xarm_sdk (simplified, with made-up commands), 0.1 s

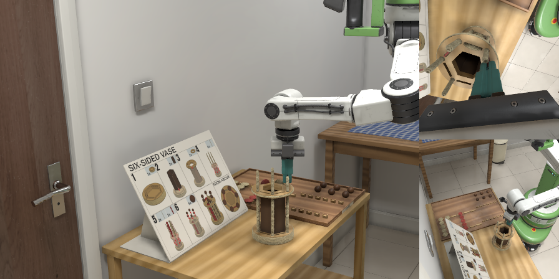R 596 298 188, 0 0 -100, -92 -38 0, 3. Base. Camera 29 1780 774, 47 -84 -28, -88 -48 -3
arm.set_servo_cartesian([596.5, 297.5, 188.4, -179.9, 0.0, -67.6])
arm.set_gripper_position(23)
base.move(0.0, 0.0, 0.0)

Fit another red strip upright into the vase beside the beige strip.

arm.set_servo_cartesian([595.9, 296.5, 184.2, -179.4, -0.1, -67.6])
arm.set_gripper_position(29)
base.move(0.0, 0.2, 0.0)
